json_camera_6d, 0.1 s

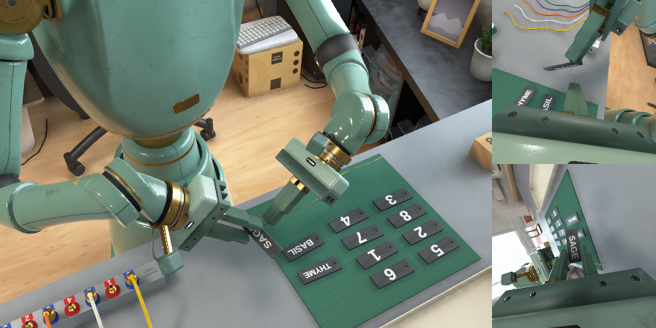R 2 100 800, 80 30 52, -57 65 50, 24. L 42 84 846, -65 75 10, -60 -59 53, 0. Camera 744, 0 -68 -74
{"right": {"position": [0.002, 0.100, 0.800], "rotation": [0.188, 0.698, -0.691, -0.571, 0.650, 0.502], "gripper": 0.024}, "left": {"position": [0.042, 0.084, 0.846], "rotation": [-0.458, -0.291, -0.840, -0.603, -0.592, 0.534], "gripper": 0.000}}

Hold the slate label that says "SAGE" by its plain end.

{"right": {"position": [-0.006, 0.092, 0.806], "rotation": [0.084, 0.790, -0.607, -0.592, 0.529, 0.608], "gripper": 0.000}, "left": {"position": [0.047, 0.086, 0.846], "rotation": [-0.466, -0.315, -0.827, -0.568, -0.610, 0.553], "gripper": 0.000}}
